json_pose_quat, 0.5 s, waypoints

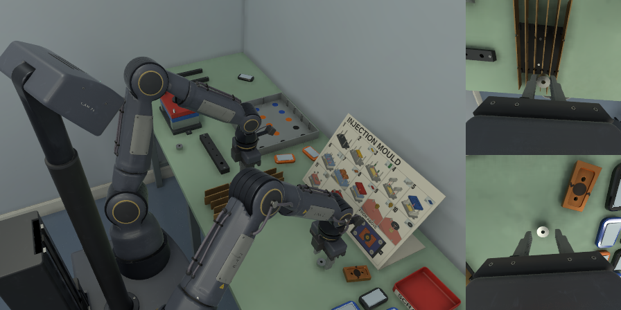R 553 -60 40, 0 0 -100, 0 -100 0, 48. L 441 249 161, 0 0 -100, 1 -100 0, 27. Base. Camera 38 -555 1058, 30 68 -67, 91 -41 0
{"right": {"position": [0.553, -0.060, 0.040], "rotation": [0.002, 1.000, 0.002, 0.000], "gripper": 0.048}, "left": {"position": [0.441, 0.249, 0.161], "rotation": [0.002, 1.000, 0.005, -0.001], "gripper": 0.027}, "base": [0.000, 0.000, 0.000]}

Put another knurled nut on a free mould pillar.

{"right": {"position": [0.553, -0.060, 0.016], "rotation": [0.001, 1.000, 0.002, 0.002]}, "left": {"position": [0.441, 0.249, 0.162], "rotation": [0.001, 1.000, 0.005, -0.001], "gripper": 0.000}}
